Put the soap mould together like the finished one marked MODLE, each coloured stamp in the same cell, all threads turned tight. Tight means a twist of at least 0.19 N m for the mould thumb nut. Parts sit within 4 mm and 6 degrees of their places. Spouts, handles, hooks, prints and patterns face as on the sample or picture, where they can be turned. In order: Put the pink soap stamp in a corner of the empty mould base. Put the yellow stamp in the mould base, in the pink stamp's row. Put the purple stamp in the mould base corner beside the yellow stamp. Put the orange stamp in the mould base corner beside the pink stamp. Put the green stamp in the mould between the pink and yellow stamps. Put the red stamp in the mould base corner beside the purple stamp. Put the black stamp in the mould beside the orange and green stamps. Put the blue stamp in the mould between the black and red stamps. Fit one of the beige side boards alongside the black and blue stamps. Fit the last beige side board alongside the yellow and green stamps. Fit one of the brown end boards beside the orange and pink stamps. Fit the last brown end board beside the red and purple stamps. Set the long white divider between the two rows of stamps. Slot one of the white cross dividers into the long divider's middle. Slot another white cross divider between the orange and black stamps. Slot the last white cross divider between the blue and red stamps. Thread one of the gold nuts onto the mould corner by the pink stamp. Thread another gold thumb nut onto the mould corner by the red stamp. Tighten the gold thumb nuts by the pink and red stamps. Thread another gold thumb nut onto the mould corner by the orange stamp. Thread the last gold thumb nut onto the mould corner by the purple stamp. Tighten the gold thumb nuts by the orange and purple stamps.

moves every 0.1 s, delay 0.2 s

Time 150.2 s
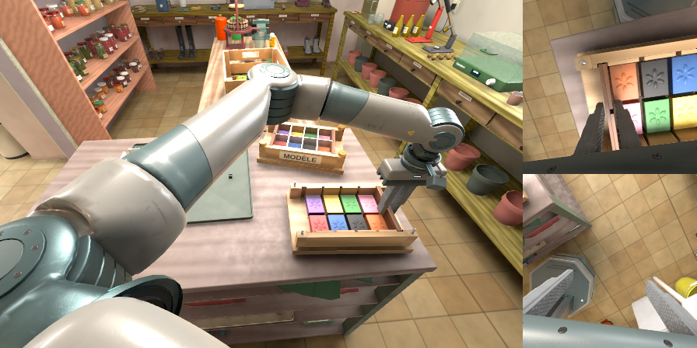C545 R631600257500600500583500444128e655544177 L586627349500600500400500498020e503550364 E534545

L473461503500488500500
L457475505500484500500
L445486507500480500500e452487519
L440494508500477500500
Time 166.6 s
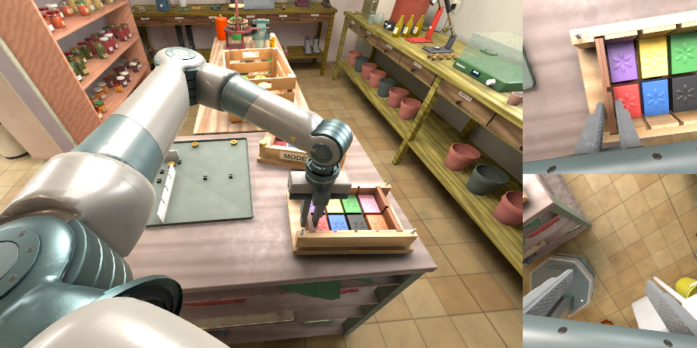C545 R631600257500600500583500444128e655544176 L531627339500600500600500501019e456546376 E534545

L464460511500499500500
L447474517
L436486520500498500500e428496491
L432495521e423501487
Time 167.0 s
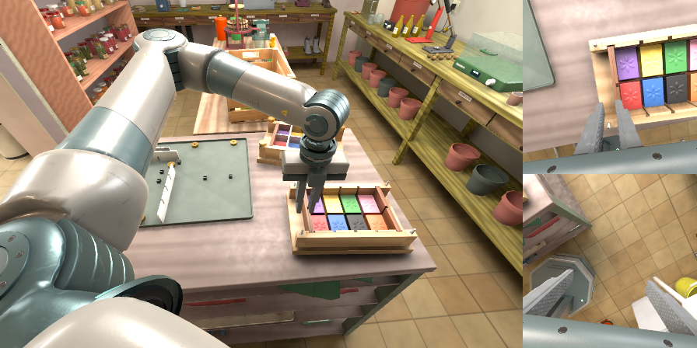C545 R631600257500600500583500444128e655544177 L519615343500600500600500502019e444539376 E534545

L431499521500498501500e421505483
L431499521e422509478
L431500521e422509472
L431500521500499501500
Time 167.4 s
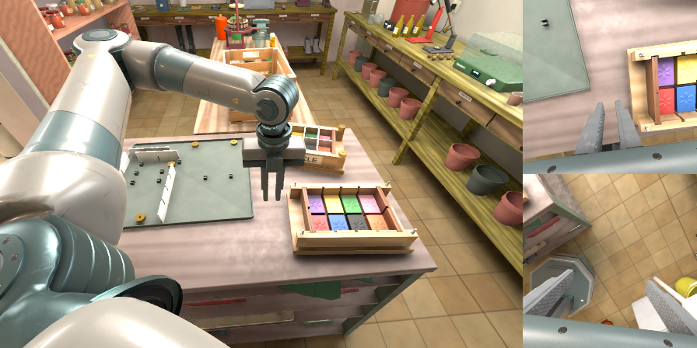C545 R631600257500600500583500444128e656544176 L500615349501600500600500504019e418540370 E534545

L431500521500498500500
L431499521
L431499521500498501500
L432499521
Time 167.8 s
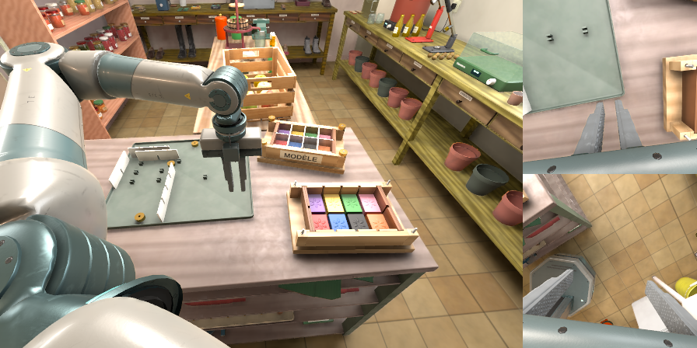C545 R631599257500600500583500444128e656544177 L478614357501600500600499506019e392544358 E534545

L432499521500498501500
L432500521
L431500521
L431500521501498501500
